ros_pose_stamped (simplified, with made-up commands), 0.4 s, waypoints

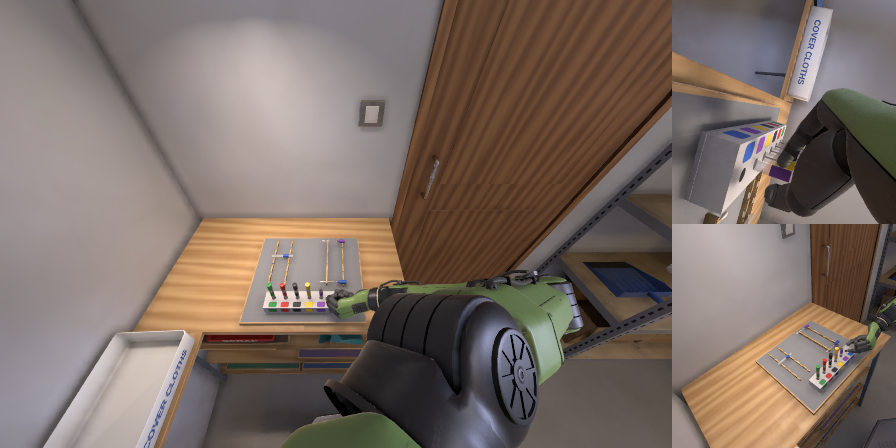R 334 -336 91, 88 -17 -44, 18 98 -2, 10, tips 15 28 124, 15 64 126, 6 43 74, -10 41 66. Base. Head -51 44. Camera 100 -64 759, 45 -56 -69, -78 -63 0
pose: {position: {x: 0.3335, y: -0.3357, z: 0.0911}, orientation: {x: 0.071, y: 0.846, z: -0.058, w: 0.526}}
gripper: {position: 0.0104}
thumb: {thumb_x: 0.0153, thumb_y: 0.0283, thumb_z: 0.1245}
index: {index_x: 0.0154, index_y: 0.0640, index_z: 0.1256}
middle: {middle_x: 0.0060, middle_y: 0.0434, middle_z: 0.0739}
ring: {ring_x: -0.0099, ring_y: 0.0405, ring_z: 0.0659}
base: {forward: 0.0000, left: 0.0000, turn_left: 0.000}
head: {pan: -0.888, tilt: 0.768}

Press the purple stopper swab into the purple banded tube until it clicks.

pose: {position: {x: 0.3673, y: -0.4274, z: 0.0768}, orientation: {x: 0.242, y: 0.892, z: -0.075, w: 0.375}}
thumb: {thumb_x: 0.0154, thumb_y: 0.0284, thumb_z: 0.1245}
index: {index_x: 0.0149, index_y: 0.0643, index_z: 0.1257}
middle: {middle_x: 0.0059, middle_y: 0.0440, middle_z: 0.0731}
ring: {ring_x: -0.0099, ring_y: 0.0405, ring_z: 0.0660}
